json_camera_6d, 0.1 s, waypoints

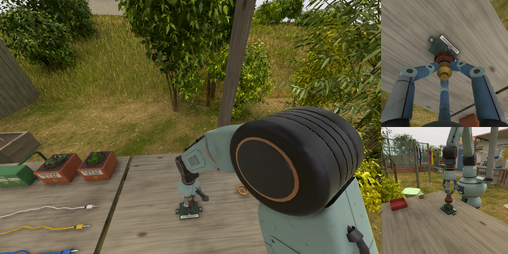R -8 331 616, 0 81 58, -96 17 -23, 26, tips 0 -21 146, 18 10 147, -18 10 146. Base. Camera 1576, 0 -81 -59
{"arm": {"position": [-0.008, 0.331, 0.616], "rotation": [0.287, 0.560, -0.777, -0.958, 0.167, -0.234], "gripper": 0.026, "thumb": [0.000, -0.021, 0.146], "index": [0.018, 0.010, 0.147], "middle": [-0.018, 0.010, 0.146]}, "base": [0.000, 0.000, 0.000]}

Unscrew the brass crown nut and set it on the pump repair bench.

{"arm": {"position": [-0.008, 0.329, 0.615], "rotation": [0.699, 0.421, -0.578, -0.715, 0.411, -0.565], "gripper": 0.012, "thumb": [0.000, -0.009, 0.140], "index": [0.002, 0.001, 0.138], "middle": [-0.004, 0.002, 0.139]}, "base": [0.000, 0.000, 0.000]}
